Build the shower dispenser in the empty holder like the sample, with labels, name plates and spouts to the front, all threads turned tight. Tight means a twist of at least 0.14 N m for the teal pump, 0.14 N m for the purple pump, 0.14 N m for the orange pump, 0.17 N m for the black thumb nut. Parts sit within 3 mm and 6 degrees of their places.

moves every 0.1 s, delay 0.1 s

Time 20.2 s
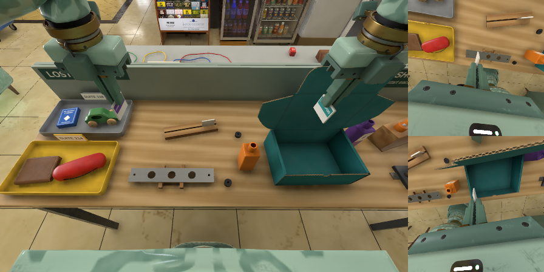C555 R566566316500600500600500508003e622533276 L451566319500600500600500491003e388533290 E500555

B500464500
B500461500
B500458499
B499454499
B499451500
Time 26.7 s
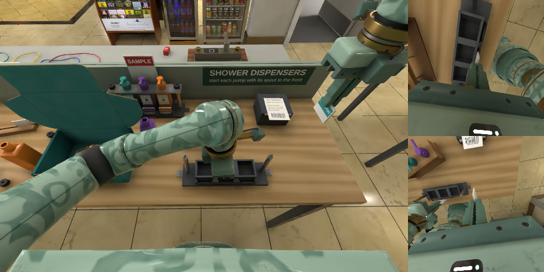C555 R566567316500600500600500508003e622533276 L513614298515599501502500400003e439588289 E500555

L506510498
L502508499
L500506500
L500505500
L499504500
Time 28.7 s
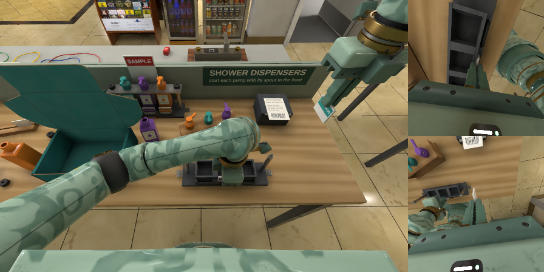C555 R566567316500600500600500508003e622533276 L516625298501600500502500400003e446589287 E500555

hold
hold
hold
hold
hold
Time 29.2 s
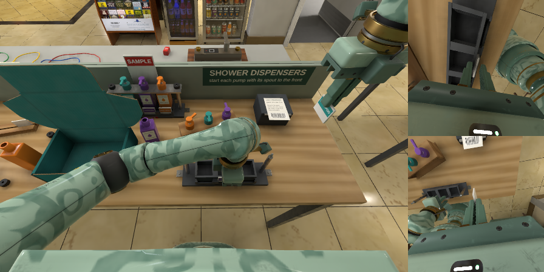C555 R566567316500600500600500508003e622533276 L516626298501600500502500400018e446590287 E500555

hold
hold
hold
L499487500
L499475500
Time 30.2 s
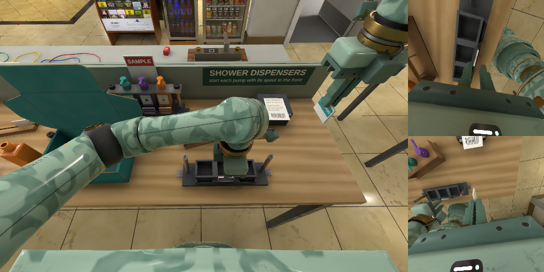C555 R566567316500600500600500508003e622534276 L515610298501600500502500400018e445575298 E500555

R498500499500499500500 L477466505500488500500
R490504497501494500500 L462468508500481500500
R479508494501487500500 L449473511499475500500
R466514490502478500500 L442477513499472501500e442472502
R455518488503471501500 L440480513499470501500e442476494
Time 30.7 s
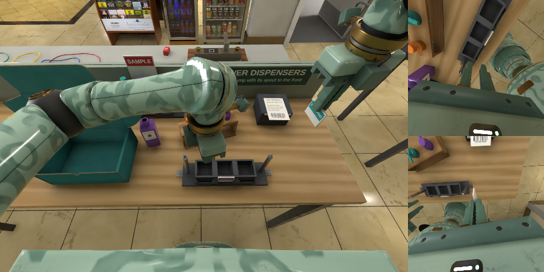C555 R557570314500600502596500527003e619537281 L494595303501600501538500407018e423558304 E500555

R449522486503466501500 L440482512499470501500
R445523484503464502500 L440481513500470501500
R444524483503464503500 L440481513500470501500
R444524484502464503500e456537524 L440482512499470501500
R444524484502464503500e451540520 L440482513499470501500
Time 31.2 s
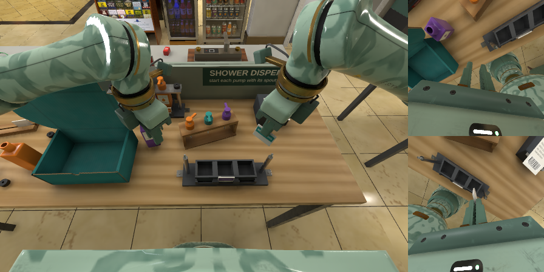C555 R529583306494600505559500580003e600552295 L463585310501600500581500441018e393546294 E500555

R444524484502464503500e449541514 L441482513500470501500
R447528484502466503500 L444483512500472501500
R453534485501469503500e458542497 L449484510500475501500
R465541489500477503500e470544486 L461488508500481501500
R478544494500486502500e481547477 L474492506500487500500
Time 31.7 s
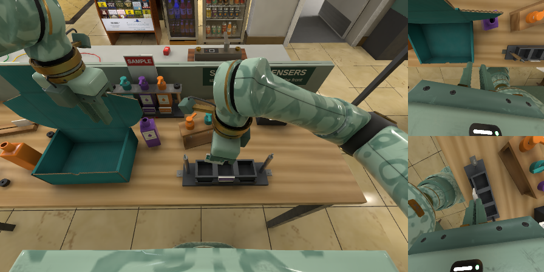C555 R503600298487599501505500600003e576574297 L435577316500600500599500485018e376538277 E500555

R491539497501493501500 L487496503500493500500
R498529499
R501515500
R501505500
R501501500500500500500
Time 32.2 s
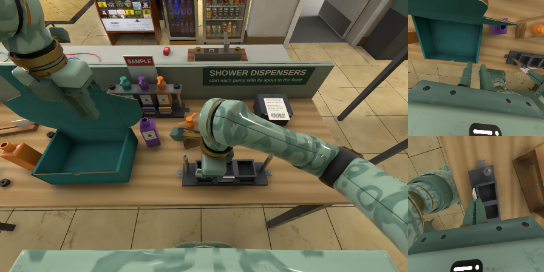C555 R500613297486599501498499600003e573587288 L432576316501600500600499491018e374537275 E500555

hold
hold
hold
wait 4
R500507498499500499500
R500515497499500497500
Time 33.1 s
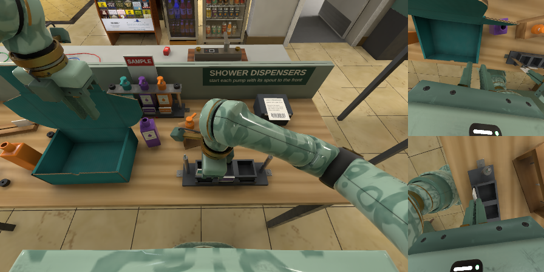C555 R500614297487599500498500600003e573588288 L432576317500600500600500491018e374537275 E500555

R500514498
R500509500
R500506501
R500505501
R501505501
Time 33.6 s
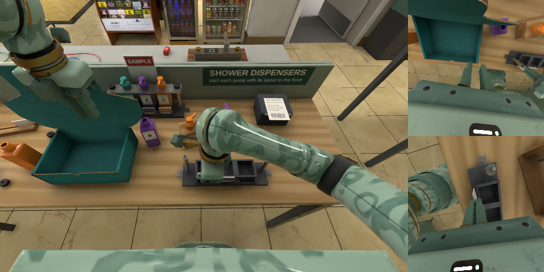C555 R500620297489599500498500600003e572591285 L432576317500600500600500491018e374537275 E500555

R502504500
R502504500e500506494
R502504499
R500504499500500496500
R498504499500500492500
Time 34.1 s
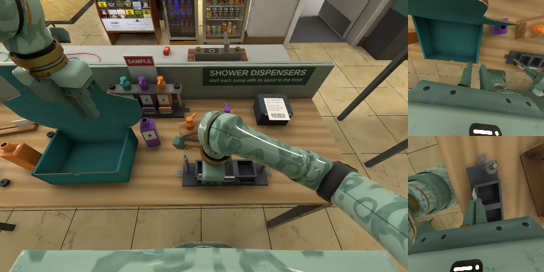C555 R500622297490600499498500600003e572592283 L432576317500600500600500491018e374537275 E500555

R497505499500500490500
R497506499500500491500
R498506500500500495500e494491509
R500506500e500495504
R501505499
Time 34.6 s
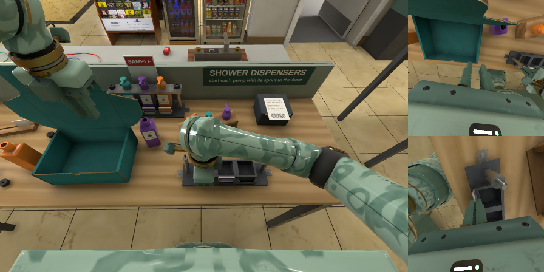C555 R499625297503600499499501600003e568587289 L432576317500600500600500491018e374537275 E500555

R500503499
R500501500
R500500500
hold
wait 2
R500500499500500500515
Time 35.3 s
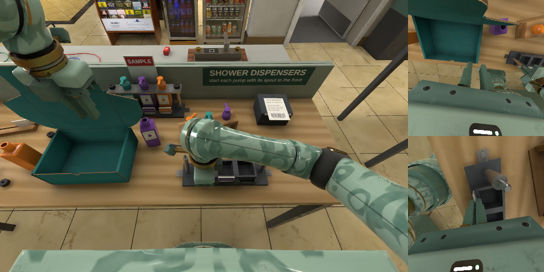C555 R499626297502600499498501600003e568588288 L432576317500600500600500491018e374537275 E500555

hold
hold
hold
R500499500
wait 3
R500489499
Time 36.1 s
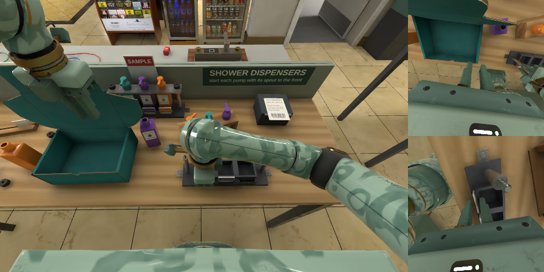C555 R499626297502600499498501600018e568588289 L432576317500600500600500491018e374537275 E500555

R500477499
R500468500
R499463500
R499455499
R500448499500499500500e497453524
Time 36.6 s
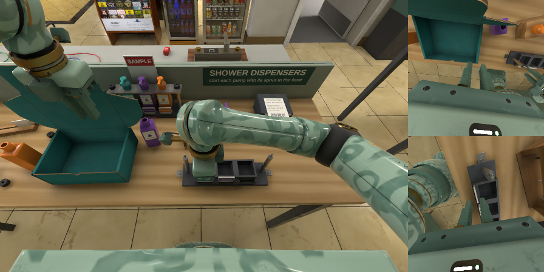C555 R499609297502600500499500600018e568572299 L432576316500600500600500491018e374537275 E500555

R500446499e497452520
R500450499499499500500
R500461499
R500473500
R500486500500499500500
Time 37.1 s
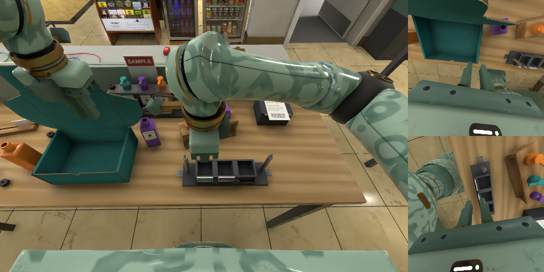C555 R499586297502600500497501600018e567550307 L432576317500600500600500491018e374537275 E500555

hold
hold
hold
B500502500
B500507500
B500513500
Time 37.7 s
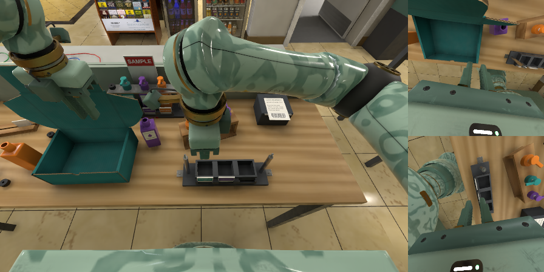C555 R499585297502600500497500600018e566549307 L432576316500600500600500491018e373537275 E500555

B500519501
B500524501
B500529501
R500499499 B500533501
B500537501
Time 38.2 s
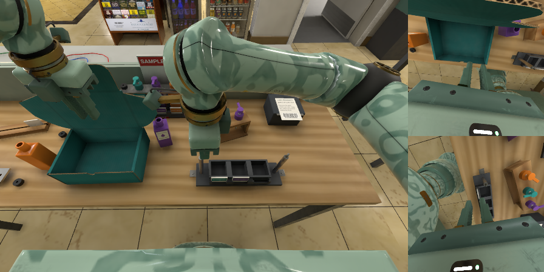C555 R499585297502600500497500600018e566549307 L432576316500600500600500491018e374537275 E500555

B500541501
B500545501
B500549501
B500552502
B500553502
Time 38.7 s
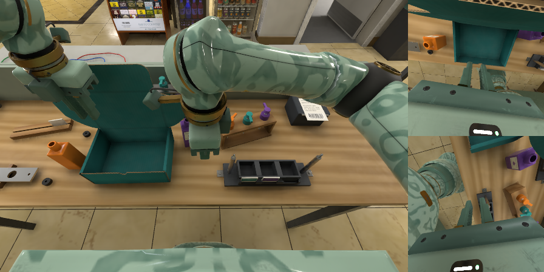C555 R499585297502600500497500600018e567549307 L432576316500600500600500491018e374537275 E500555

B500555502
B500557501
B501558501
B501558502
B500558502
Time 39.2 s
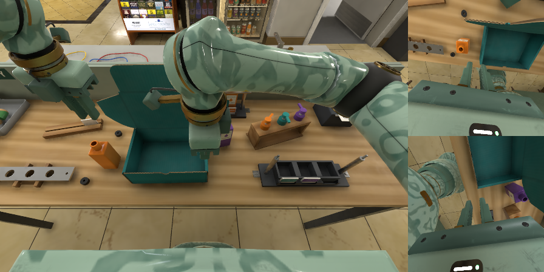C555 R499585297502600500497500600018e567549307 L432576316501600500600500491018e374537275 E500555

B499557502
B500556502
B500554502
B500552501
B500549501
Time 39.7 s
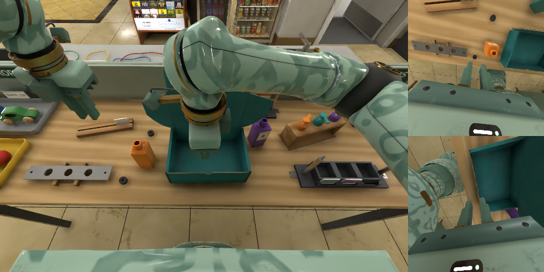C555 R499585297502600500497500600018e567549307 L432576316501600500600499491018e374537275 E500555

B500546501
B500542501
B500538501
B500534501
B500530501
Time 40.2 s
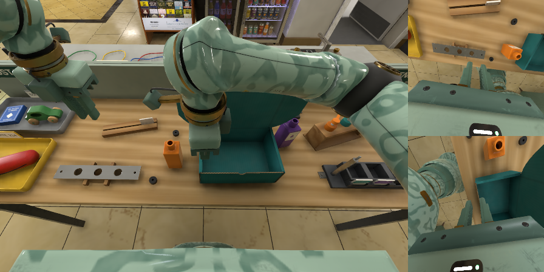C555 R499585297502600500497500600018e567549307 L432576316501600500600499491018e374537275 E500555

B501525501
B501519501
B500514501
B500509500
hold
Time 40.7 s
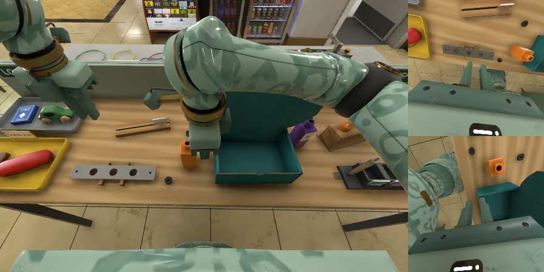C555 R499585297502600500497500600018e567549307 L432576317501600500600499491018e374537275 E500555

hold
hold
hold
hold
L503505505500492500510
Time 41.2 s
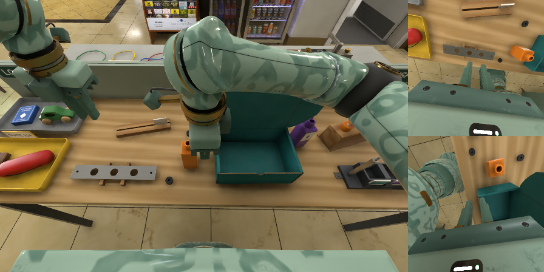C555 R499585297502600500497500600018e567549307 L432576317501600500600500491018e374537275 E500555

L508512512500483500500
L513520520500473500500
L516526526500465500500
L519530530500459500500
L521533533500455500500
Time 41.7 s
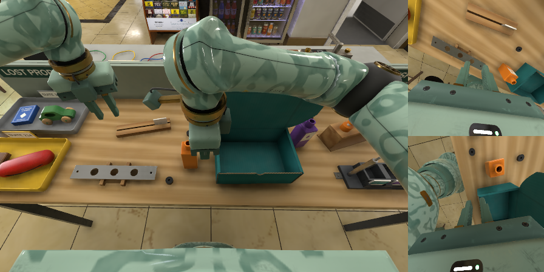C555 R499585297502600500497500600018e567549307 L439587328500600499590500543028e381541284 E500555

L521534535501453500500
L521535535501452501500
L522535535501452500500
L522534535501453500500
L519531531501458500500
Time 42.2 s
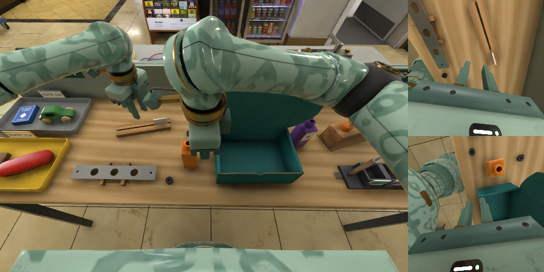C555 R499585297502600500497500600018e567549307 L450606347500600499525501597028e398547296 E500555

L516526526501463500500
L513520520501472500500
L509513514501481500500
L504506507501490500500
hold
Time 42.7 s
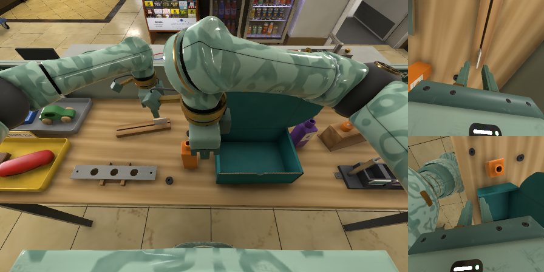C555 R499585297502600500497500600018e567549307 L456616356500600499480501598028e409551301 E500555

hold
hold
hold
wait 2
L500508502
L500516504
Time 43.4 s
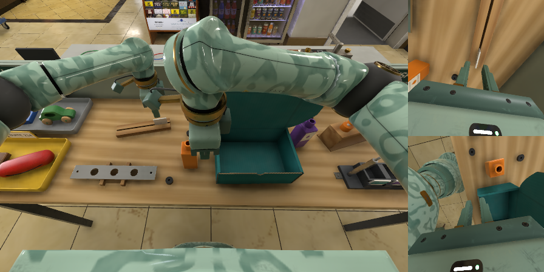C555 R499585297502600500497500600018e567549307 L456616357500600500480500598028e409552301 E500555

L501521502
L500520501
L500517500
L500511500
L500506499
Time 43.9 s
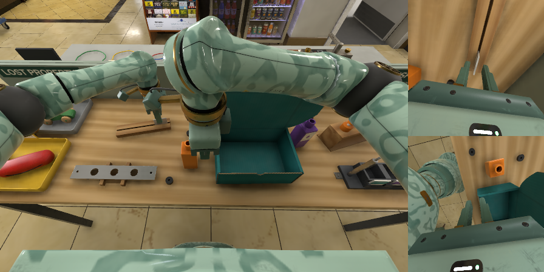C555 R499585297502600500497500600018e567549307 L456626358500600500480500598028e412557301 E500555

hold
hold
L500499500500500500472
hold
hold
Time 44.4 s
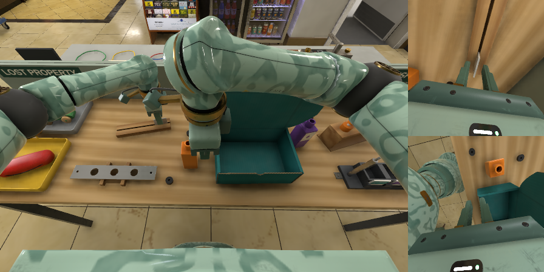C555 R499585297502600500497500600018e567549307 L456627358500600500480500598009e412558301 E500555

hold
hold
hold
R496504507500500500540 L500489499
R490510515500500500540 L499477499500502500500
R484516523500501501540 L495470496500509500500
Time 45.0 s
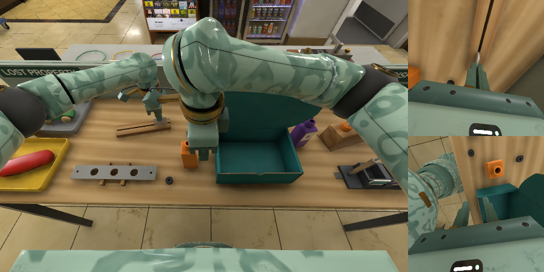C555 R497587300502600499497501600058e565552307 L455622358500600500481500598003e411555301 E500555

R480520529501501501517 L492468491500518500500
R479521531501501501500e481520495 L486463486500530500500
R480519530e482516495 L482459482500539500500
R485515524e485513496 L479456479499544500500
R490511516501500501500 L479455479499546500500
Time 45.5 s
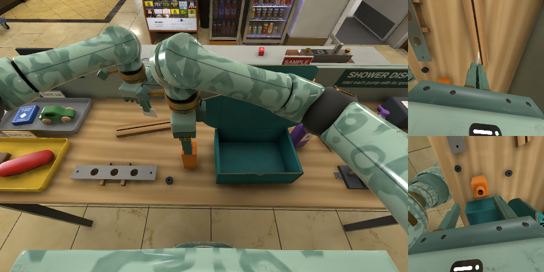C555 R487597315501600499498501600075e556561304 L448602350500600501537499593003e398547297 E500555

R495506509 L479454479499546500500
R498501503 L479454478499546501500
L479454478500547501500
L479455479500546500500
L481460481499541500500
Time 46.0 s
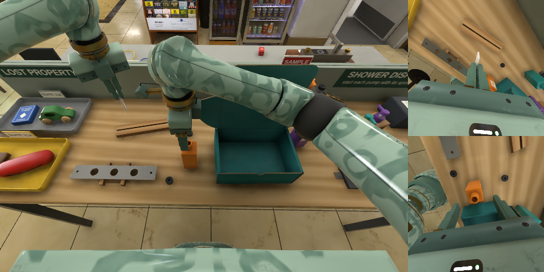C555 R486599317500600500498500600075e554563304 L437578339500600501594499533003e386538288 E500555

L484466484499534500500
L489474488499526500500
L492482492499518500500
L496491496499510501500
hold
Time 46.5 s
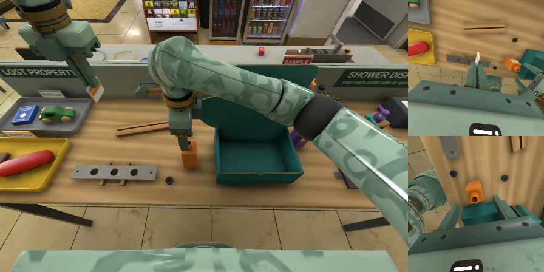C555 R486599317500600500498500600075e554563304 L431566334500600500600500491003e382533284 E500555

L500500499500500500500
hold
hold
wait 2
R500499499
hold
